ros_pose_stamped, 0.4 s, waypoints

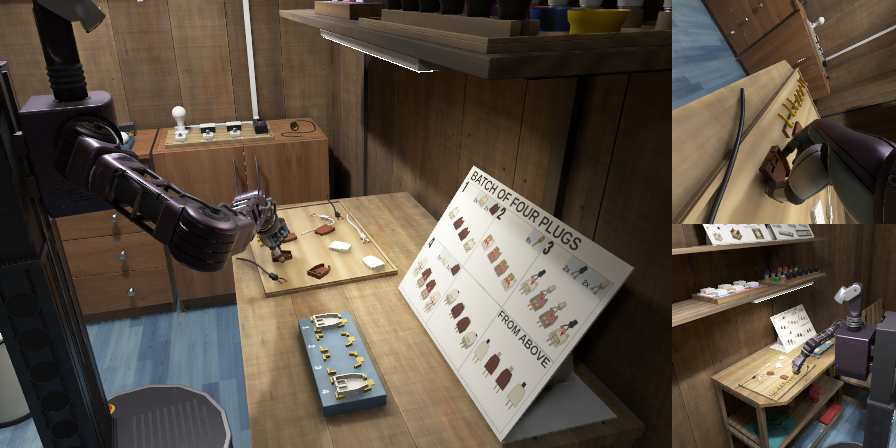R 422 -106 21, 37 -7 -92, 18 98 0, 20, tips 12 17 105, 12 62 105, 5 37 62, -8 34 55, -18 33 50. Base. Camera 163 -1135 587, 33 84 -42, 93 -37 -2
pose: {position: {x: 0.4222, y: -0.1061, z: 0.0212}, orientation: {x: 0.091, y: 0.977, z: -0.017, w: 0.193}}
gripper: {position: 0.0203}
thumb: {thumb_x: 0.0119, thumb_y: 0.0166, thumb_z: 0.1046}
index: {index_x: 0.0125, index_y: 0.0623, index_z: 0.1054}
middle: {middle_x: 0.0052, middle_y: 0.0366, middle_z: 0.0621}
ring: {ring_x: -0.0080, ring_y: 0.0338, ring_z: 0.0552}
little: {little_x: -0.0179, little_y: 0.0328, little_z: 0.0498}
base: {forward: 0.0000, left: 0.0000, turn_left: 0.000}

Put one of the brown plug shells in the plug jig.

pose: {position: {x: 0.4216, y: -0.1063, z: 0.0260}, orientation: {x: 0.091, y: 0.977, z: -0.019, w: 0.192}}
gripper: {position: 0.0049}
thumb: {thumb_x: 0.0129, thumb_y: 0.0236, thumb_z: 0.1036}
index: {index_x: 0.0134, index_y: 0.0541, index_z: 0.1045}
middle: {middle_x: 0.0053, middle_y: 0.0366, middle_z: 0.0577}
ring: {ring_x: -0.0080, ring_y: 0.0338, ring_z: 0.0522}
little: {little_x: -0.0170, little_y: 0.0328, little_z: 0.0471}
base: {forward: -0.0001, left: -0.0002, turn_left: 0.000}
